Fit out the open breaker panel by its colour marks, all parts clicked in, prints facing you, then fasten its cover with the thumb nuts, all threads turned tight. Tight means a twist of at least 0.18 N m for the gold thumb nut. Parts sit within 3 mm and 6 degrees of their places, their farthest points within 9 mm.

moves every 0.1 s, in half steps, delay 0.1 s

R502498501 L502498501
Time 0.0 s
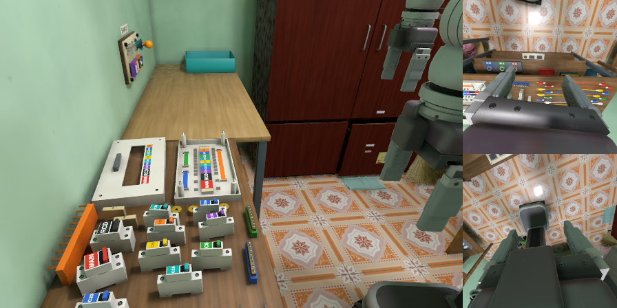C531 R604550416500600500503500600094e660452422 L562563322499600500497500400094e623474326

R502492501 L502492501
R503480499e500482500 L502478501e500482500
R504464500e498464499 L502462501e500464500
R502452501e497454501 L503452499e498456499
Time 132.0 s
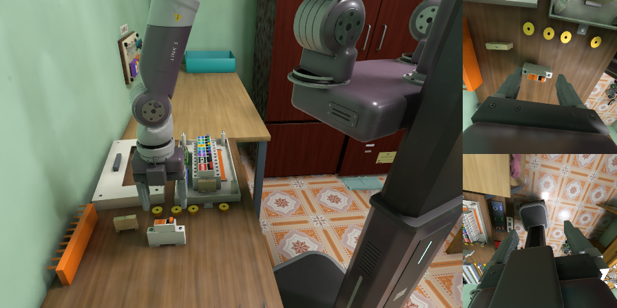C531 R583538505500600500589500546094e615439460 L464602357500600501600500508068e494484370

L500498496
hold
hold
L502520501
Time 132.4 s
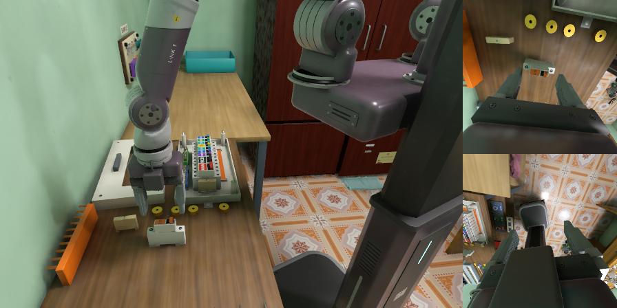C531 R583538505500600500589500546094e615439460 L464602356500600500600500508068e494484370

L503542499
L503548499
L503542499500498500500
L502524501
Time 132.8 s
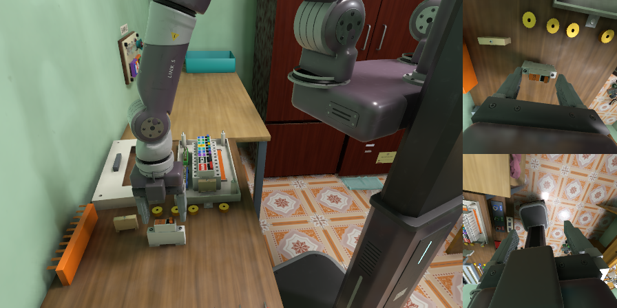C531 R583538505500600500589500546094e615439460 L463611355501600500600499508068e491492368

hold
L502498501
L503498499500502500460
L503498499500500500460
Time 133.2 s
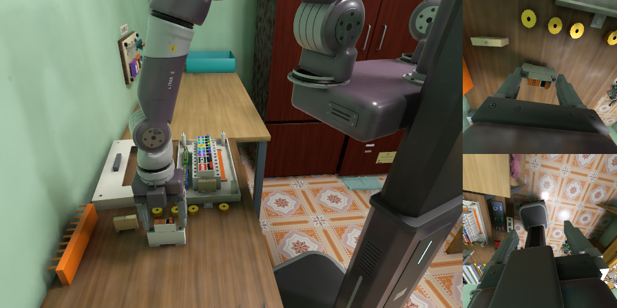C531 R583538505500600500589500546094e615439460 L464613356501600500600499509068e491493368

L502498501500500500460
L502498501500500500490
L502498501500500500490
L502498501500500500490
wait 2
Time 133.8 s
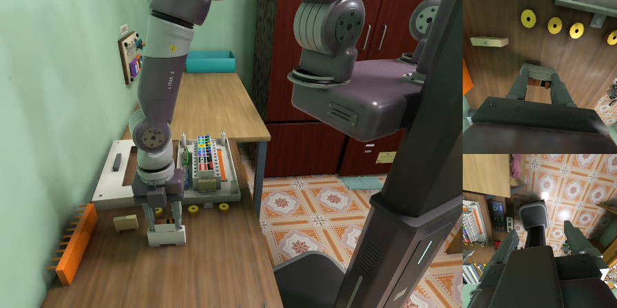C531 R583538505500600500589500546094e615439460 L464613356501600500600499509044e491493369

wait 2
L502478501
L502454508
L505432528
L508424553
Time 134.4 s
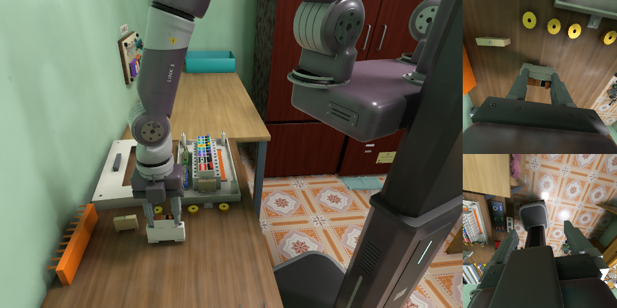C531 R583538505500600500589500546094e615439460 L464607357501600500600499509044e493486371

L511432578
L513450593500498500500
L513466602e519468564
L512476606e516478565
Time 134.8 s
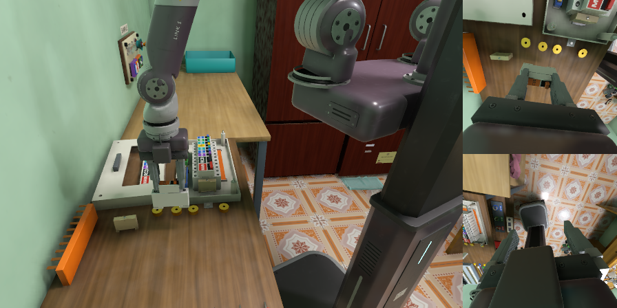C531 R583538505500600500589500546094e615439460 L466593377500600499600500510044e498475384

L516482608e512484563
L515482610503498499500e514484564
L515484610
L514484607
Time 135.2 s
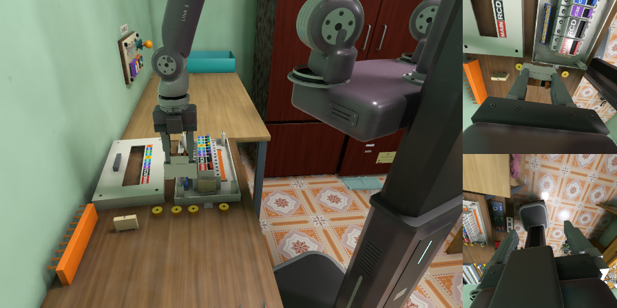C531 R583538505500600500589500546094e615439460 L468590397500600499599500510044e501472398

L514482607502498501500
L516482608
L515482610
L513482609
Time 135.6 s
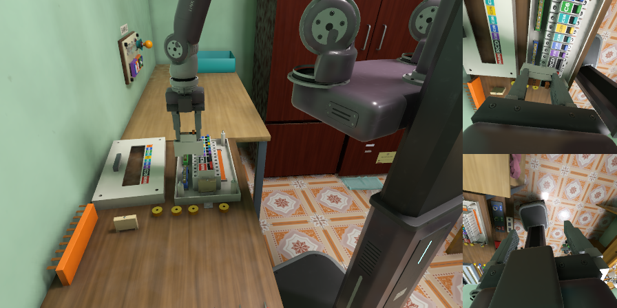C531 R583538505500600500589500546094e615439460 L471587420500600499599500511044e504470411

L514484607501498498500
L513484609
L513486609
L512492606
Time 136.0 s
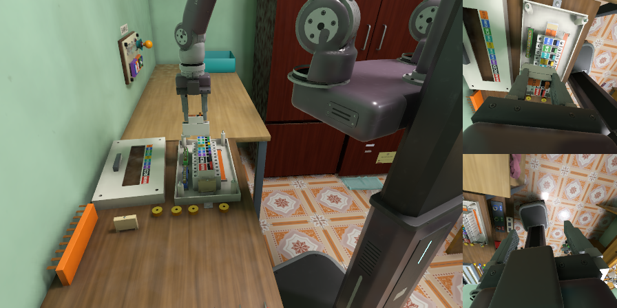C531 R583538505500600500589500546094e615439460 L473584443501600499599500512044e507470423

L513518590502498501500
L509546568
L506574538
L504588514
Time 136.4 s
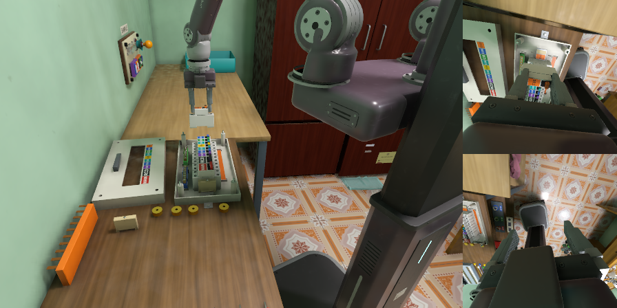C531 R583538505500600500589500546094e615439460 L475590461501600499599500513044e505479433

L503576502
L503552499
L504526498
hold
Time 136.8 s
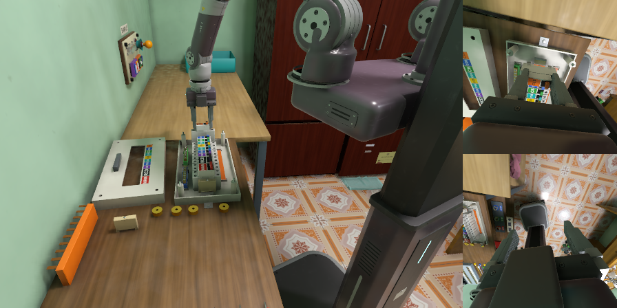C531 R583538505500600500589500546094e615439460 L475604462501600499599499513044e502489436

hold
hold
L502508489
L504516481
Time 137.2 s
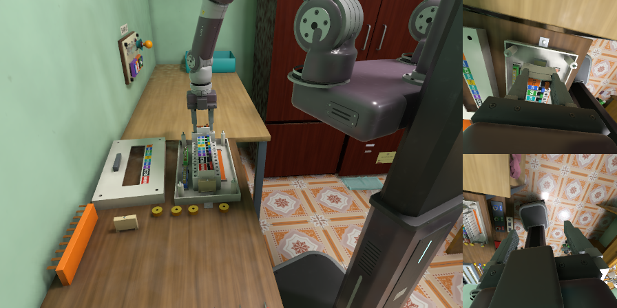C531 R583538505500600500589500546094e615439460 L475605461500600500599500513044e502489436

L505522484
L505524491
L503524495
L501520498
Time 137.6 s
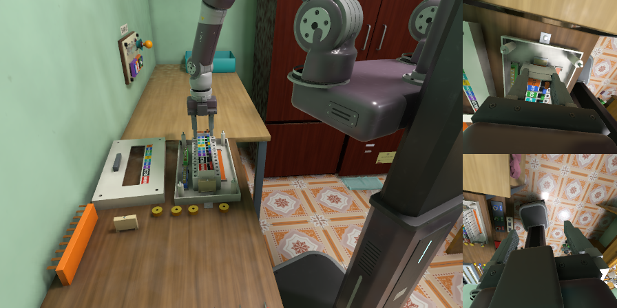C531 R583538505500600500589500546094e615439460 L476610459501600500599499513044e500493436

L500518500
L500522500
L500524500
hold
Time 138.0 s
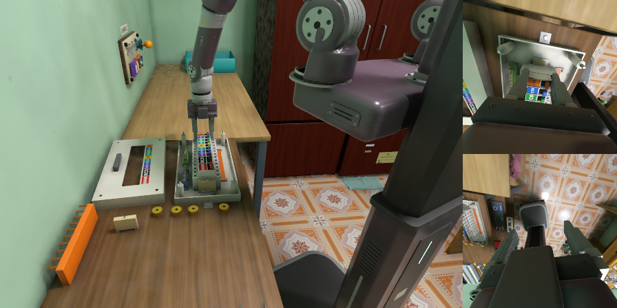C531 R584537504500600500589500546094e615439460 L476611459500600500599500513044e500494437

L500516500
L500510500
L500502500
L500496500
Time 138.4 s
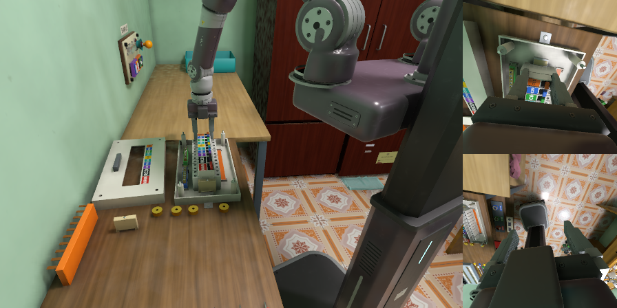C531 R583538505500600500589500546094e615439460 L476611459500600500599500513044e500493436

L500494500
hold
hold
L500494500500500500514
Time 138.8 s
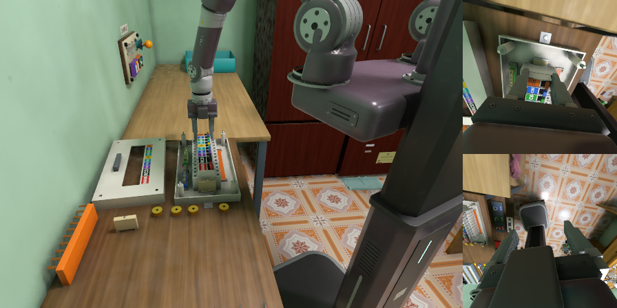C531 R583538505500600500589500546094e615439460 L476611458500600500599500513044e500493436

hold
hold
L503498499
L503496499
L503478499
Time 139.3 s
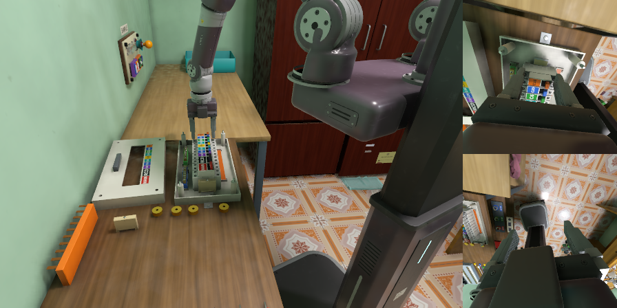C531 R583538505500600500589500546094e615439460 L476611459500600500599500513058e500492436

L500456496
L496438484
L488434465500500500512
L477454440
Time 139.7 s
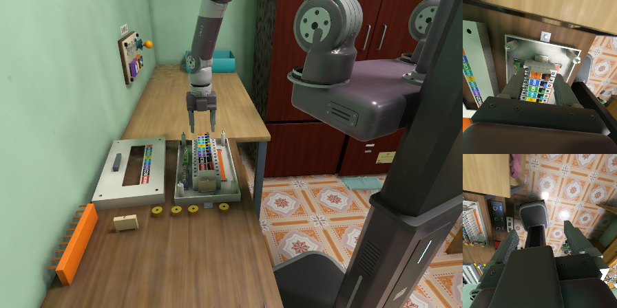C531 R583538505500600500589500546094e615439460 L475601457500600500599500513059e502483432

L467480417500498500500
L461502404498496499500
Re498500503 L459510400498496499500e471510442
L460516398
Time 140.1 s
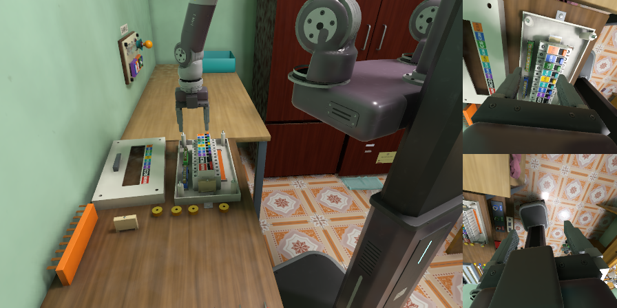C531 R583538505500600500589500546094e615439460 L467598439501600500599499514070e497481420

L460514398499498502500
L461516396499496502500
L460514398
L460516398
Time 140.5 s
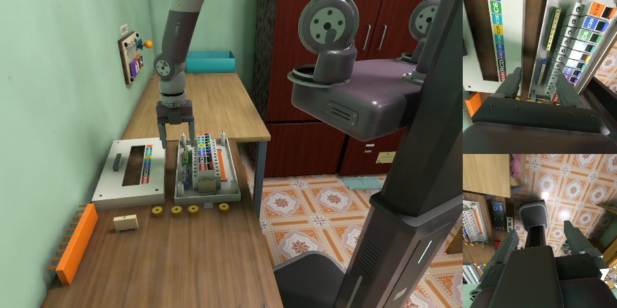C531 R583538505500600500589500546094e615439460 L458601418500600501599499517070e491484407

L460516398497496501500
L460516398
L458514397499496502500
L458514397
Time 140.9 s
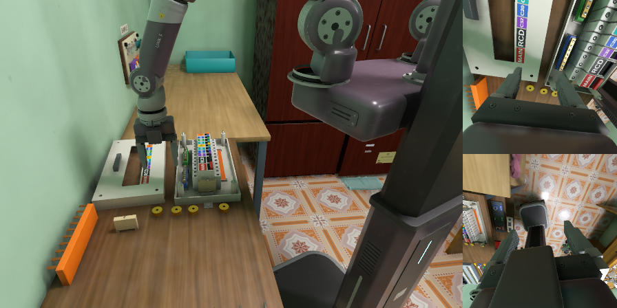C531 R583538505500600500589500546094e615439460 L449604397501600500598499519070e485489394

L460514398499498502500
L462514402499498502500
L464514410497496501500
L470510427
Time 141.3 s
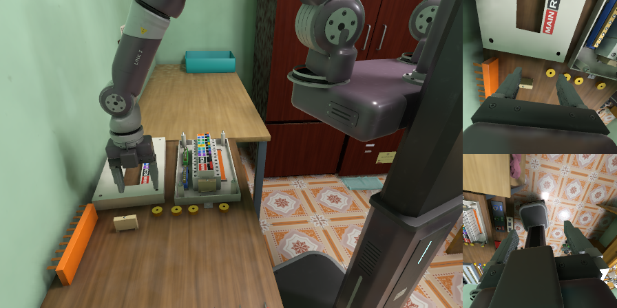C531 R583538505500600500589500546094e615439460 L441608376500600501598499521070e482496382

L480508447
L491504472
hold
hold
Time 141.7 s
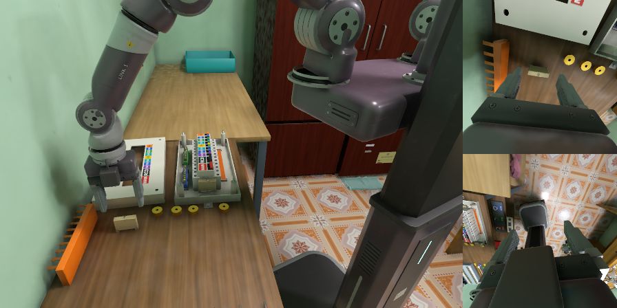C531 R583538505500600500589500546094e615439460 L437609366501600500598499522070e481499378

L503498499500500500500
hold
hold
L502510501
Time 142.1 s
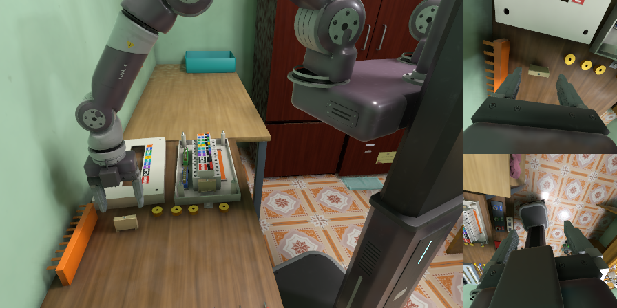C531 R583538505500600500589500546094e615439460 L437609366501600500598499522070e481499378

L501526503
L502538501
L503544499
L503538499
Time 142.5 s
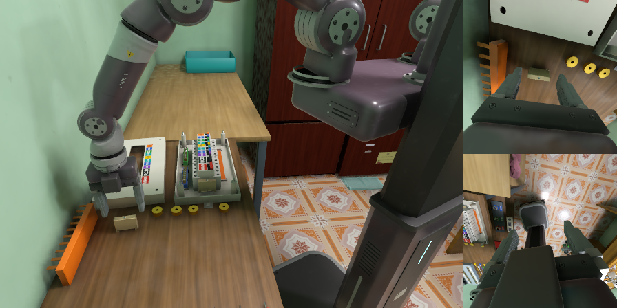C531 R583538505500600500589500546094e615439460 L437616367501600500598499522070e479506377

L502528501
L502512501
hold
L503498499
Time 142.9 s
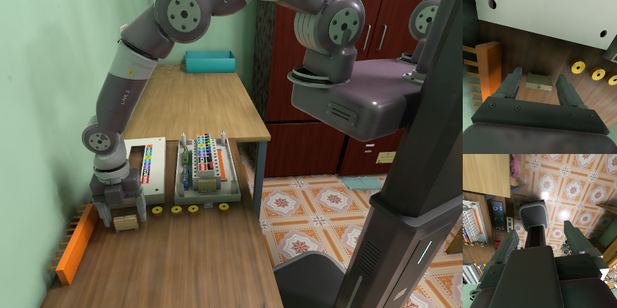C531 R583538505500600500589500546094e615439460 L437621367501600500598499522070e479509377

L503498499502498501460
L503498499500498500460
L503498499500500500460
L502498501500500500490
